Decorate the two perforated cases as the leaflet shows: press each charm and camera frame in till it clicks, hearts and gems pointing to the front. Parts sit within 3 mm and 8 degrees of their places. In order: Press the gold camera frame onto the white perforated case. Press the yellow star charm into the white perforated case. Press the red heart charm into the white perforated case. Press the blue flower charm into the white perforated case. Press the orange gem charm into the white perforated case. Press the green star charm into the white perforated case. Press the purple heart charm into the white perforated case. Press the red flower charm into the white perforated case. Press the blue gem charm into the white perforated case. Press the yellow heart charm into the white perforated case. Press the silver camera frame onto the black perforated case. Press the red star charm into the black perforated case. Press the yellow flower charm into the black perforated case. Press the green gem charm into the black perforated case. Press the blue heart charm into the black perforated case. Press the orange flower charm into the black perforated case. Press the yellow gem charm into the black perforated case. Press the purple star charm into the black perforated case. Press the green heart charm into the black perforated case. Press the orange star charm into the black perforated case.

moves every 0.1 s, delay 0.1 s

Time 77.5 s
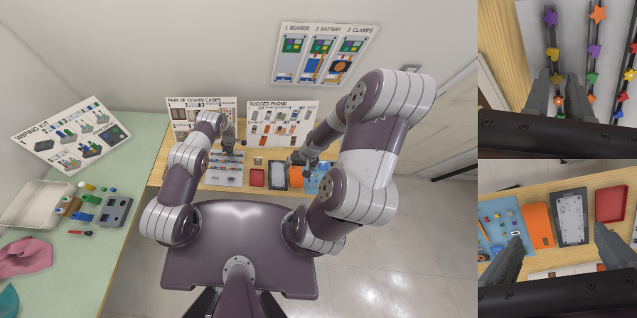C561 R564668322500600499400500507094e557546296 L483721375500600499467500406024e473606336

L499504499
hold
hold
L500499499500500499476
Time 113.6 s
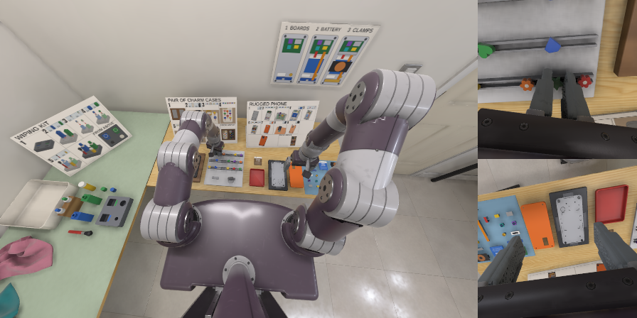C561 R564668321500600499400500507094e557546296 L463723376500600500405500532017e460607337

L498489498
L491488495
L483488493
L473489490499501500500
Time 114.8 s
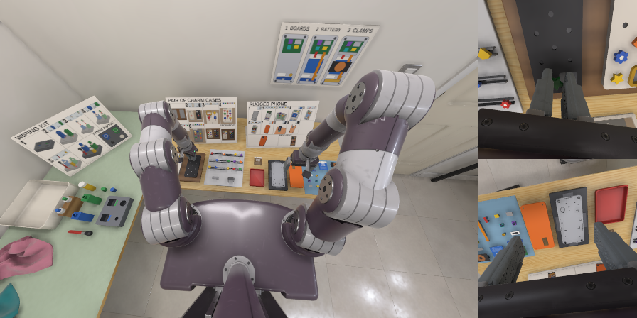C561 R565668322500600499400500507094e557546296 L425714362501600500406501535017e434594334

L454501483499501501500
L455501483500501501500
L457502484
L464503487500501501500
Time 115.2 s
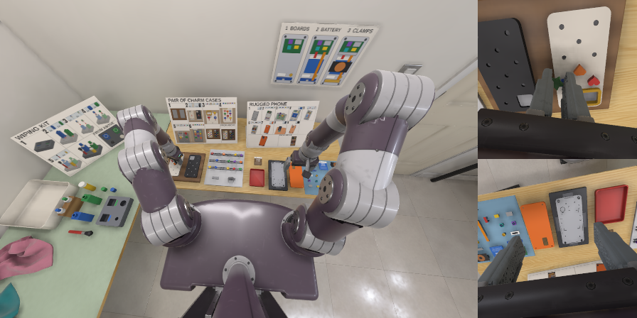C561 R565668322500600499400500507094e558546296 L405715355501600500407501536017e420594329

L472503489
L480504492500501501500
L487503495
L494502497
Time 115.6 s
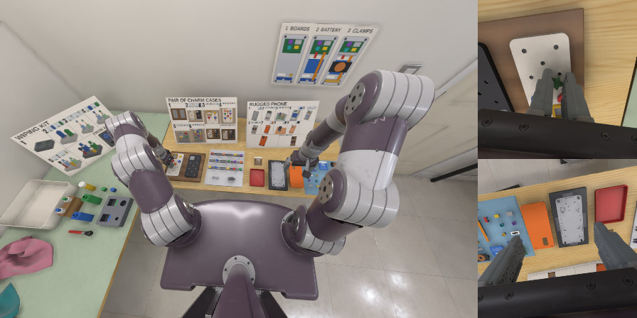C561 R565668322500600499400500507094e558546296 L394717351501600500407501538017e412597325

L499500499500500500500
hold
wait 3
L501499499
L502499500
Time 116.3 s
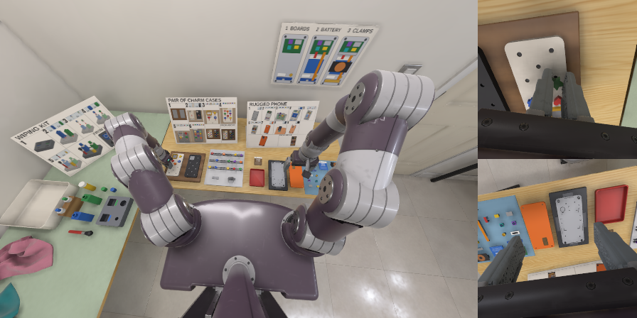C561 R565668322500600499400500507094e558546296 L393717351501600500407501538017e410598324

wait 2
L501499499
hold
L501500499
L500503498
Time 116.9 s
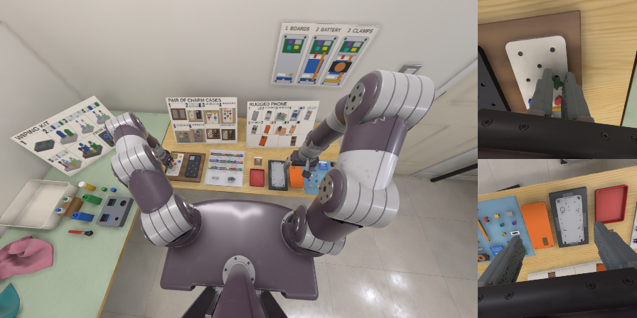C561 R565668322500600499400500507094e558546296 L393717351501600500407501538017e411598325

L500506498
L501507499
L501507499
L501506499
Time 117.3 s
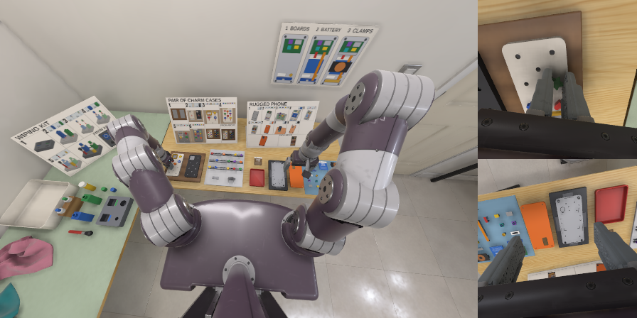C561 R565668322500600499400500507094e558546296 L393720351501600500407501538017e410600325

L501506499
hold
hold
hold
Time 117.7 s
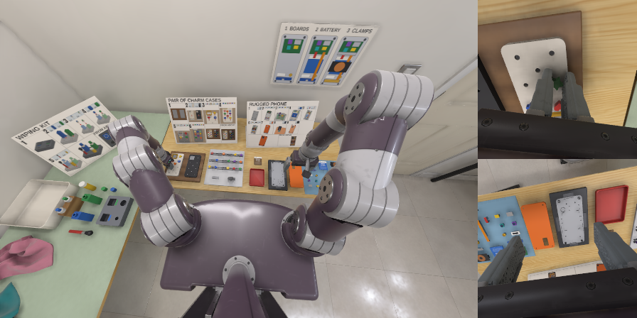C561 R564668322500600499400500507094e557546297 L393720352500600500407500538017e410601326

hold
L501502499
L501500499500500500510
L501499499500500500506
hold
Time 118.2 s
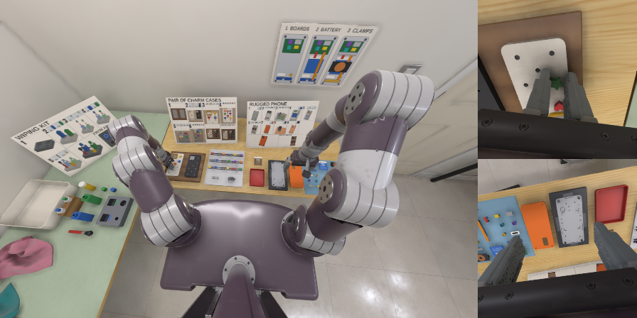C561 R565668322500600499400500507094e558546296 L393720351500600500407500538027e411601325

hold
L501497498
L501494498
L502490499500499500500
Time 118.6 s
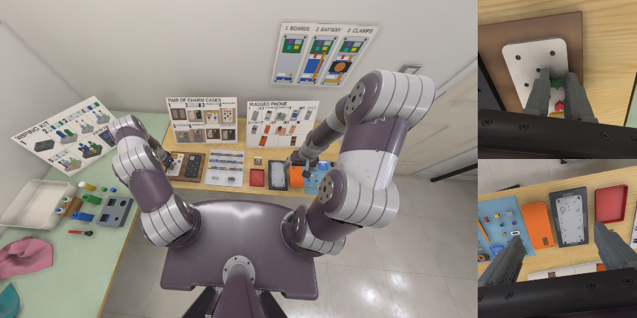C561 R565668322500600499400500507094e558546296 L393720351500600500407500538023e410600325

L509490500500495500500
L519492501500491500500
L530493503500489500500
L538493503500489500500
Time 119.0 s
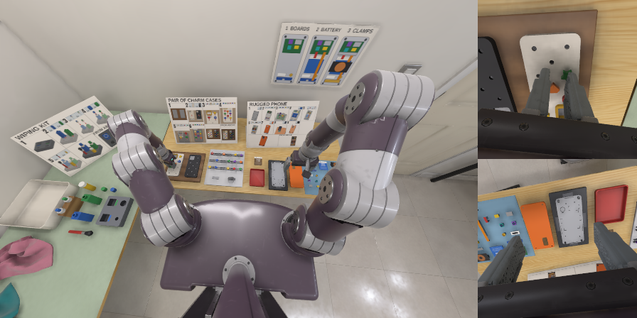C561 R565668322500600499400500507094e558546296 L399716351500600500404500529023e413596326

L545495503500489500500
L549496504500489499500
L551497504500489499500
L552498503500489499500
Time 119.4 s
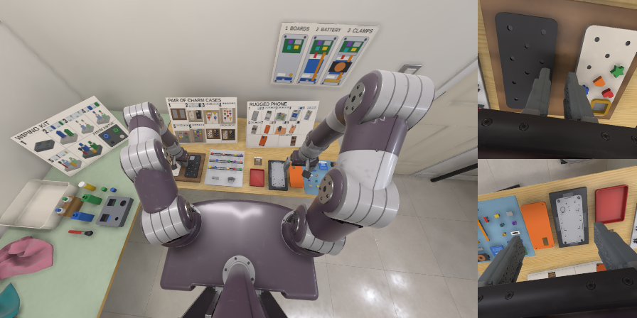C561 R565668322500600499400500507094e557546296 L418714353500600500401500512023e425592330

L551498504500489499500
L551499504500489499500
L551499505500489499500
L552500505500489499500
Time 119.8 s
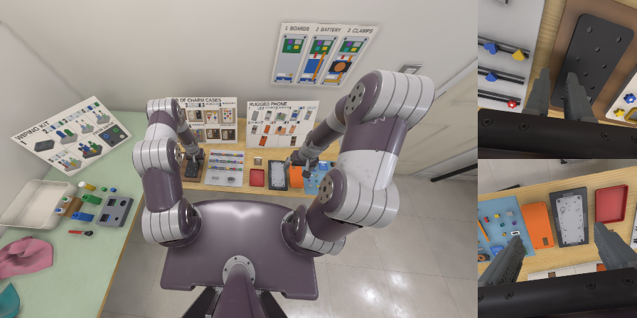C561 R565668322500600499400500507094e557546296 L441714355500600500400500495023e441590333

L552500505500488499500
L551501504501488499500
L551502504501489499500
L550503504500489499500
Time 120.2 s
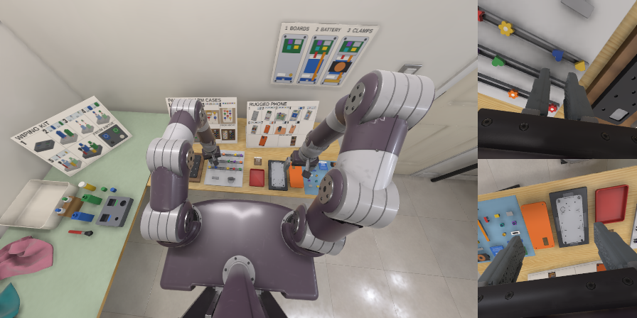C561 R564668322500600499400500507094e557546296 L463715358499600500403499477023e459591334

L549503504500489499500
L547504504500489499500
L540505503500489499500
L532506503500489499500
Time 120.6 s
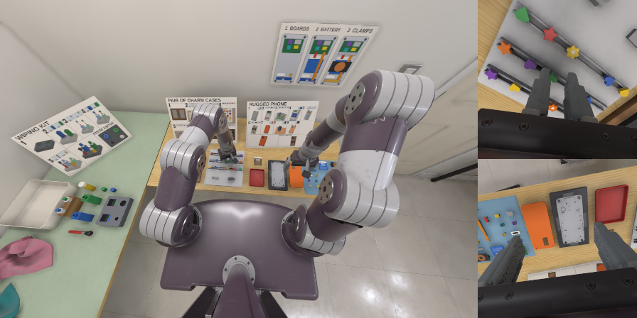C561 R564668322500600499400500507094e557546296 L483717359499600499408499461023e474595333

L522506502500491499500
L513505501501493499500
L506503500
L501501500
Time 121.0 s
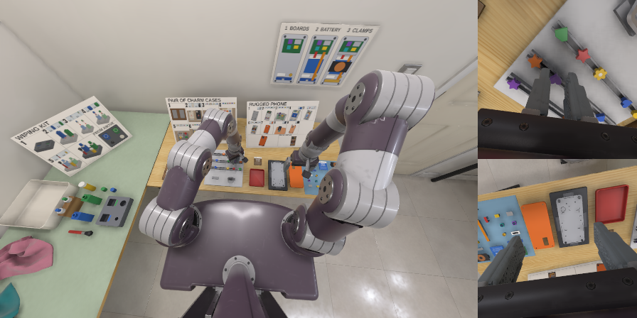C561 R564668322500600499400500507094e557546296 L492719360499600500414499450023e480599331

hold
hold
hold
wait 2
L498499499
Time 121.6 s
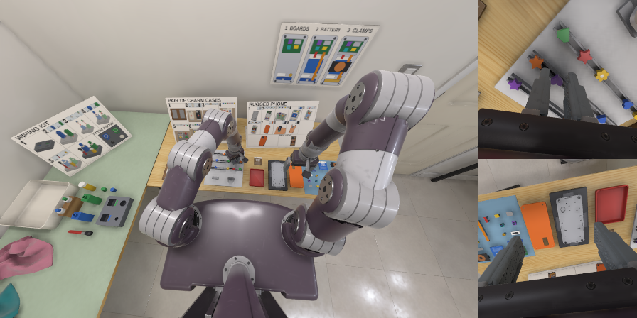C561 R564668322500600499400500507094e557546296 L492720361500600500414500450023e481600332

hold
hold
hold
L500504499
L500509500
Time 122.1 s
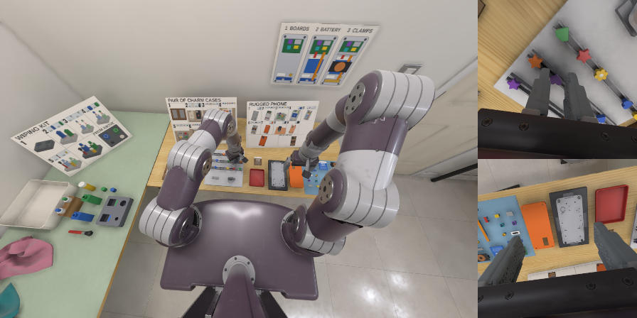C561 R564668322500600499400500507094e557546296 L492720361500600500414500450023e480600332

L500508500500499500500
L499504499
L499501499500500500500
hold
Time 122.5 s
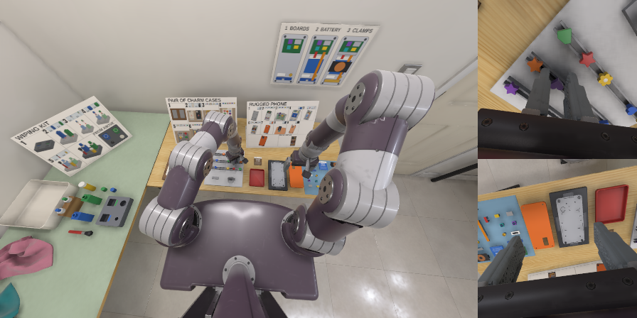C561 R564668322500600499400500507094e557546296 L492723361500600500414500449023e481603332

hold
L499499499500500500477
hold
L500499499
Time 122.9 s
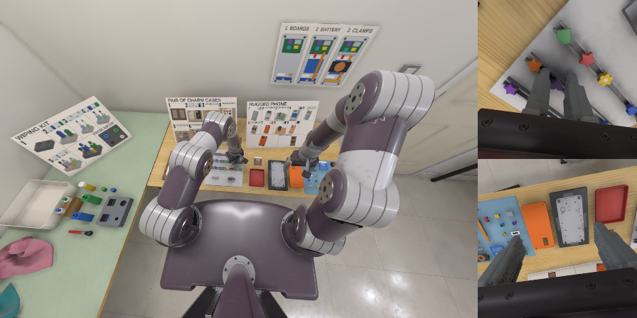C561 R564668322500600499400500507094e557546296 L492723361500600500414500449023e481603332

hold
hold
L499494499
L498489499500501500500
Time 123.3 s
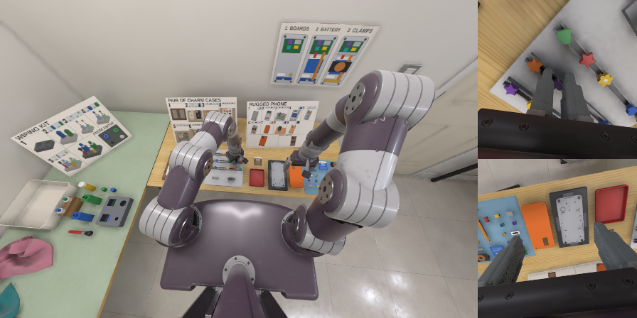C561 R564668322500600499400500507094e557546296 L492723361500600500414500449016e481603332

L490487498500504500500
L480488496500507500500
L470490495500508500500
L461492494499508500500
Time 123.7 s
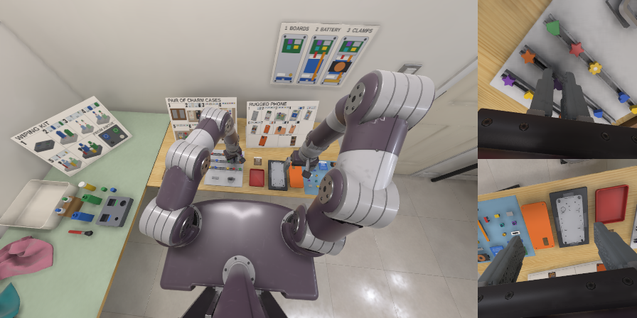C561 R564668322500600499400500507094e557546296 L487718360500600500411500454016e478597332

L455493494499508500500
L450495493500508501500
L449495493500508501500
L449496493500508501500
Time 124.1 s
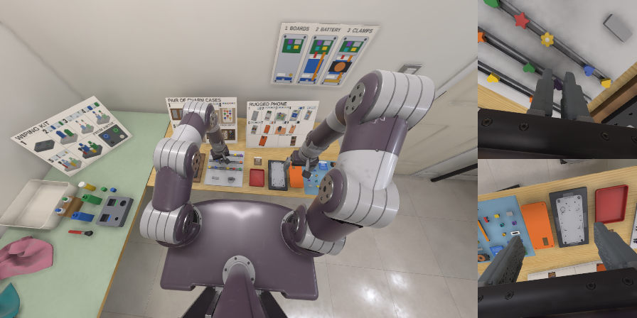C561 R564668322500600499400500507094e557546296 L469715358501600500406500466016e465592334

L449498493500508501500
L449498493500508501500
L449499492499508501500
L449499492499508501500
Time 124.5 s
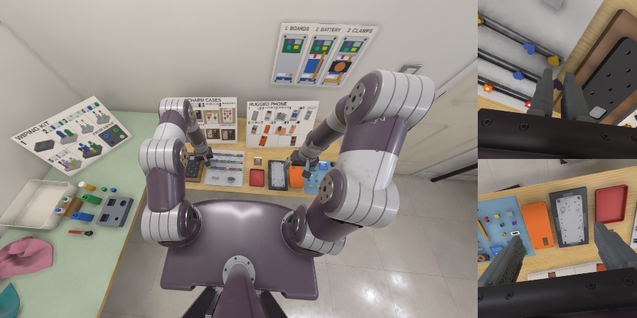C561 R564668322500600499400500507094e557546296 L447714355501600500403501478016e448590334

L449500493500508501500
L449501493500508501500
L450502493500508501500
L453502493500508501500
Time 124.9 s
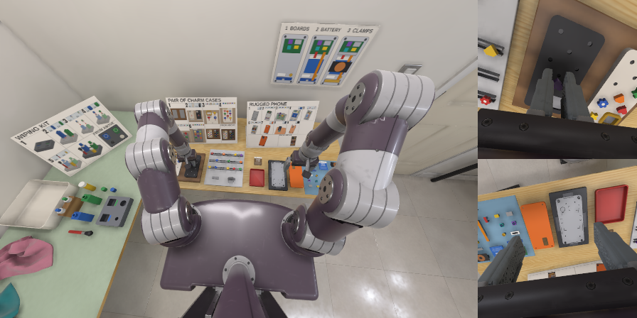C561 R565668322500600499400500507094e558546296 L425714352501600499401501490016e431591331

L460503494500508501500
L468503495500508501500
L478503497500507501500
L486503498500505500500
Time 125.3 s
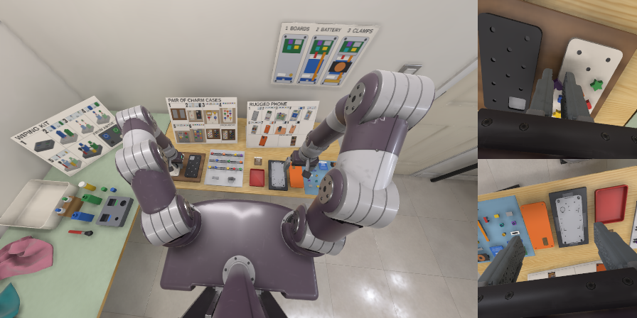C561 R565668322500600499400500507094e558546296 L408716350501600499400501502016e419594327

L494502499500503500500
L498501499
hold
L501499499
